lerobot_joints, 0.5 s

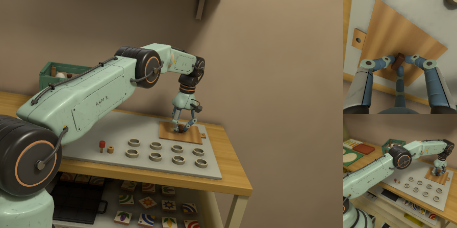R joints 34 57 35 6 79 -123, 554 -383 34, 0 0 -100, 4 100 0, 24, tips 0 -22 147, 18 11 146, -14 9 147. Torso joints 209. Base. Camera -518 -192 488, 93 -13 -35, -7 -98 18
{"j1.pos": 34.2, "j2.pos": 57.2, "j3.pos": 34.9, "j4.pos": 6.0, "j5.pos": 79.3, "j6.pos": -122.6, "grip.pos": 17, "thumb_x.pos": 0.0, "thumb_y.pos": -21.8, "thumb_z.pos": 146.5, "index_x.pos": 17.8, "index_y.pos": 10.6, "index_z.pos": 146.2, "middle_x.pos": -14.3, "middle_y.pos": 9.0, "middle_z.pos": 146.7, "t1.pos": 209.4, "forward.pos": 0.0, "left.pos": 0.0, "turn_left.pos": 0.0}

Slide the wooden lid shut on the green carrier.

{"j1.pos": 34.3, "j2.pos": 56.6, "j3.pos": 35.2, "j4.pos": 6.0, "j5.pos": 79.7, "j6.pos": -122.6, "grip.pos": 0, "thumb_x.pos": 0.0, "thumb_y.pos": 0.3, "thumb_z.pos": 135.3, "index_x.pos": -5.8, "index_y.pos": -4.3, "index_z.pos": 131.3, "middle_x.pos": 9.2, "middle_y.pos": -6.5, "middle_z.pos": 130.1, "t1.pos": 209.4, "forward.pos": 0.1, "left.pos": -0.1, "turn_left.pos": 0.0}
